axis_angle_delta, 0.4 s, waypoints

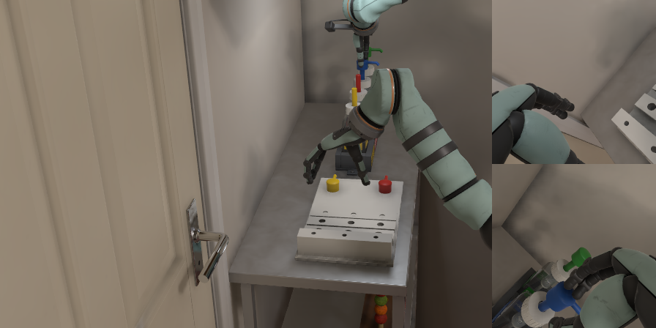R 607 -302 210, 3 -9 -100, 16 -98 10, 31, tips 12 18 104, 20 62 105, 5 60 104. L 488 294 191, 0 0 -100, -100 -9 0, 81, tips 13 10 103, 18 -89 104, 3 -89 105. Base. Camera 121 1466 828, 38 -81 -44, -92 -39 -7

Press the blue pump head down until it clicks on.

right position: 0.3 0.2 -0.6; rotation: 0.88 0.48 -0.01 1.6; gripper: 3.1; thumb: 0.0 0.0 0.0; index: 0.0 -0.3 0.2; middle: 0.0 0.2 0.3
left position: 0.2 -0.1 -0.1; rotation: 0.48 0.88 0.07 0.1
base: 0.0 0.0 0.0
